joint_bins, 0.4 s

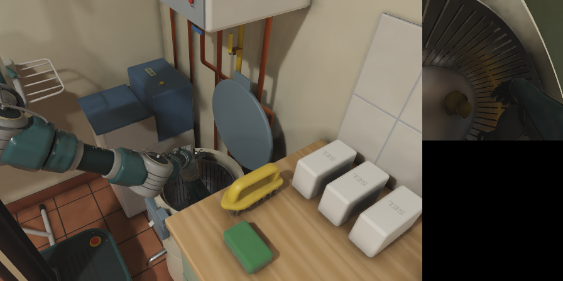R joints 50 13 -97 50 46 -83 117, 497 -136 490, -32 0 -95, 35 -93 -12, 68, tips 15 5 124, 21 88 125, 4 88 125, -12 88 121, -27 90 109. Torso joints 598. Camera 166 -752 1480, 40 62 -68, 84 -54 0

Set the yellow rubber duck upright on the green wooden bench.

129 129 128 131 128 127 129 180 128 128 128 128 128 128 128 128 128 128 128 128 128 128 128 100
